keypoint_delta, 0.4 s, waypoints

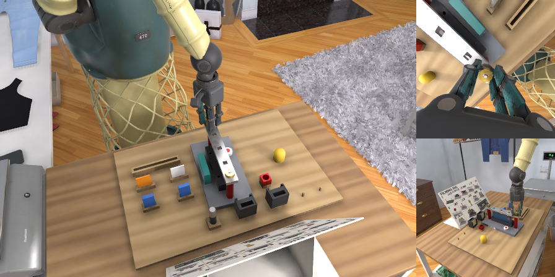R -25 741 782, 1 100 0, -68 0 74, 29. Base. Camera 894, -3 73 69, 100 4 0

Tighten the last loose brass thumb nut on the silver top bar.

R500498500509500501490500501 B500500500
